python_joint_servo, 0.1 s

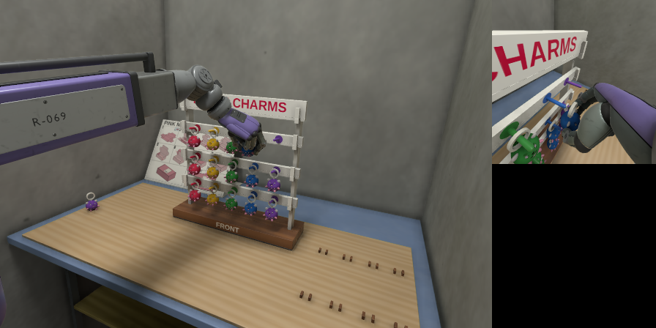R joints 4 97 75 -30 -63 86, 731 -117 306, 44 12 -89, 25 -97 0, 31, tips 14 23 122, 23 70 123, 6 69 123, -8 28 65, -17 31 57. Torso joints 695. Base. Camera 16 -500 515, 84 46 -30, 49 -87 4
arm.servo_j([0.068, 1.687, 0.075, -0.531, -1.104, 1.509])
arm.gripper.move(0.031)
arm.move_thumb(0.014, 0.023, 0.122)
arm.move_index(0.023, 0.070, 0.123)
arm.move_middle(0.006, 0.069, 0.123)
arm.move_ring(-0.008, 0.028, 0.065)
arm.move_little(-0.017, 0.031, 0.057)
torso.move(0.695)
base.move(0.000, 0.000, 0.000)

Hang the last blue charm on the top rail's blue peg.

arm.servo_j([0.066, 1.683, 0.081, -0.532, -1.099, 1.511])
arm.gripper.move(0.016)
arm.move_thumb(0.015, 0.033, 0.119)
arm.move_index(0.023, 0.064, 0.122)
arm.move_middle(0.007, 0.065, 0.121)
arm.move_ring(-0.008, 0.028, 0.064)
arm.move_little(-0.016, 0.031, 0.058)
